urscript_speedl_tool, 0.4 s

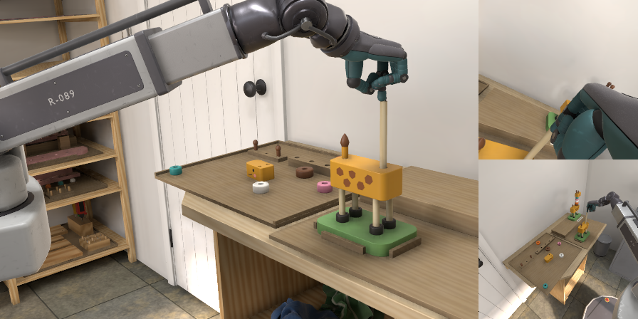R 225 172 928, 22 95 22, 89 -29 36, 0, tips 22 45 80, 18 51 120, 6 37 87, -9 32 78, -19 32 71. Base. Camera 447, -2 27 96, 100 6 0

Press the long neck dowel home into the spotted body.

speedl(in_tool([-0.001, -0.003, 0.013, 0.00, 0.00, 0.00]), a=5)
rq_move(255)
set_thumb([0.000, 0.000, 0.000])
set_index([0.000, -0.002, -0.003])
set_middle([0.000, 0.000, 0.000])
set_ring([0.000, 0.000, 0.000])
set_little([0.000, 0.000, 0.000])
set_base([0.000, 0.000, 0.000])
